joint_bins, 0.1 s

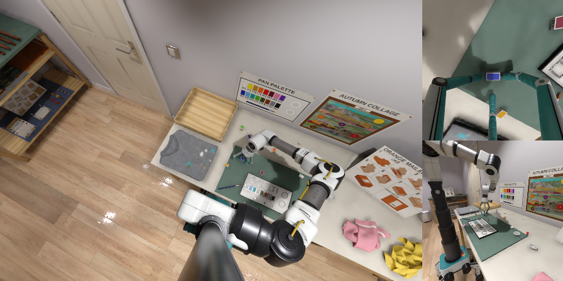R joints 67 30 -106 88 -103 59 58, 415 -34 833, -8 12 -99, -99 -7 7, 49, tips 0 -31 200, 27 15 199, -27 15 199. Torso joints 540. Base. Camera 27 16 2039, 33 15 -93, 40 -92 0

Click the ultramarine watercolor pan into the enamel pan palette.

127 128 128 127 128 128 128 63 128 130 128 127 128 128 128 128 128 128 128 128 128
